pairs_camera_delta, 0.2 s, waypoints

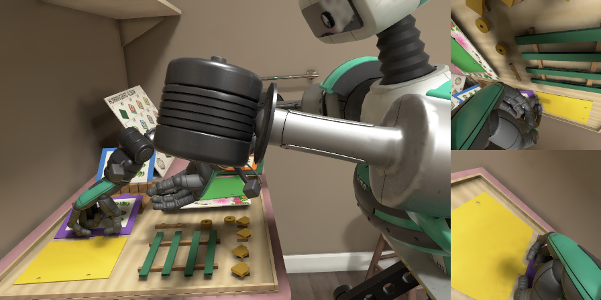R -276 188 823, 7 96 26, -100 7 0, 16, tips 17 25 107, 17 68 107, 6 44 74, -10 40 66, -21 39 59. L -136 95 747, -95 29 -13, -5 -54 -84, 36, tips 15 -21 124, 21 -73 125, 4 -73 125, -12 -73 121, -27 -75 109. Base. Camera 385, -7 -96 -26

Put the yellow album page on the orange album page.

R: position x=+0 y=+10 z=+3 rotation rx=+0.0 ry=+0.0 rz=+0.2 thumb thumb_x=+0 thumb_y=+0 thumb_z=-1 index index_x=+0 index_y=+0 index_z=+0 middle middle_x=+0 middle_y=+0 middle_z=+1 ring ring_x=+0 ring_y=+1 ring_z=-1 little little_x=+0 little_y=+1 little_z=+0 | L: position x=+0 y=+0 z=-1 thumb thumb_x=+0 thumb_y=+0 thumb_z=+0 index index_x=+0 index_y=+0 index_z=+0 middle middle_x=+0 middle_y=+0 middle_z=+0 ring ring_x=+0 ring_y=+0 ring_z=+0 little little_x=+0 little_y=+1 little_z=+0 | base forward=+0 left=+0 turn_left=+0.0
